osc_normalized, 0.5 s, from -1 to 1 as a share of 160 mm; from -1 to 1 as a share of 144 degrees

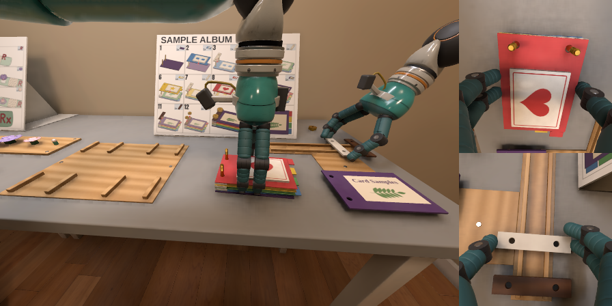R 523 -290 23, 6 54 -84, 100 -2 6, 81, tips 0 -54 146, 12 41 146, -12 49 146. L 423 -53 30, 0 0 -100, 99 -16 0, 87, tips 0 56 145, 12 -47 147, -12 -48 147. Base. Head -3 30. Camera 198 -5 188, 87 -4 -50, -5 -100 0

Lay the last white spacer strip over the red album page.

[-0.062, 0.209, 0.265, 0.000, 0.000, 0.000, -0.04, 0.000, 0.000, 0.000, 0.000, 0.000, 0.000, 0.000, -0.009, -0.001, 0.000, 0.004, 0.012, 0.000, 0.000, 0.000, -0.53, 0.000, 0.060, -0.001, 0.000, -0.063, 0.000, 0.000, -0.056, 0.000, 0.000, 0.000, 0.000, 0.000, 0.000]
